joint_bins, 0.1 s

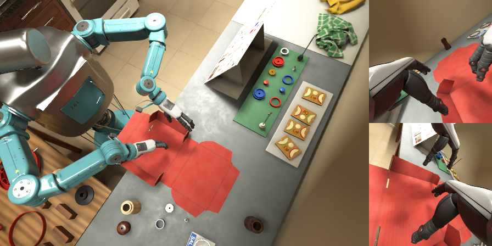R joints 103 29 -101 96 79 -45 22, 545 -27 65, 1 1 -100, 62 78 2, 96, tips 15 -19 119, 21 111 122, 4 109 124. L joints 97 41 -93 112 32 -69 88, 602 130 110, 32 -11 -94, -95 -4 -32, 96, tips 15 12 123, 21 -104 125, 4 -106 125. Torso joints 269. Base. Camera 863 -93 984, -26 25 -93, 85 52 -10

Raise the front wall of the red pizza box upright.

129 129 130 123 142 121 105 255 128 130 129 128 128 128 128 128 128 126 147 126 148 118 133 140 255 128 128 128 128 128 128 128 128 128 128 128 128 128
